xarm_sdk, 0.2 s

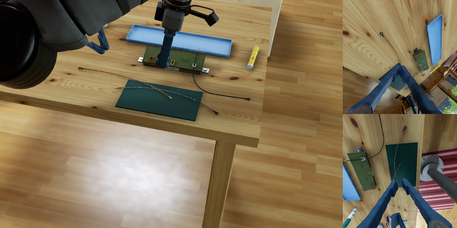R 497 -420 925, 2 15 -99, -100 1 -2, 13. L 546 -243 909, 22 -46 -86, 60 -63 49, 0. Camera -504 -520 1582, 76 5 -64, 11 -99 5
right.set_servo_cartesian([497.1, -420.1, 925.2, -178.8, 8.9, -90.5])
right.set_gripper_position(91)
left.set_servo_cartesian([546.2, -243.1, 909.1, 150.3, 8.2, 39.0])
left.set_gripper_position(0)

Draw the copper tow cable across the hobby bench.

right.set_servo_cartesian([513.2, -410.6, 906.1, -179.2, 10.3, -100.0])
left.set_servo_cartesian([558.3, -270.2, 897.6, 145.1, 3.5, 20.5])
